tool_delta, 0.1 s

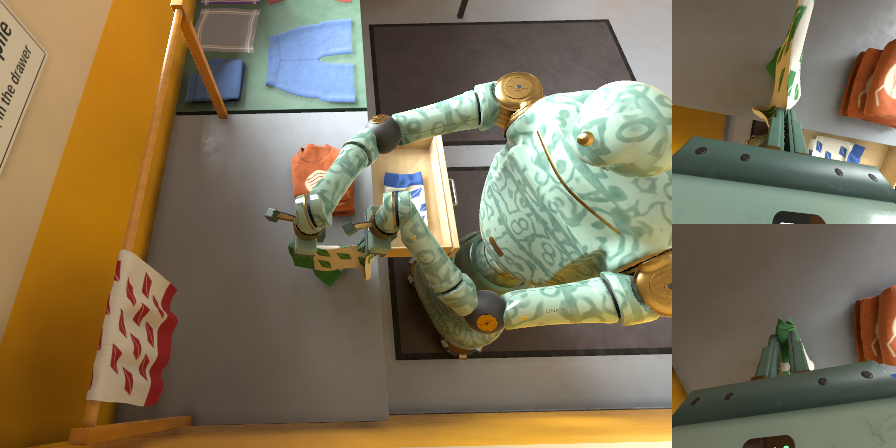R -101 918 351, -24 97 -1, 0 1 100, 13. L 59 920 355, -31 95 -2, -1 1 100, 3. Base. Camera 1896, -1 91 41, 100 1 0

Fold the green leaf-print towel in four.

R498496499500500499494 L498496498500499499497 B500500500
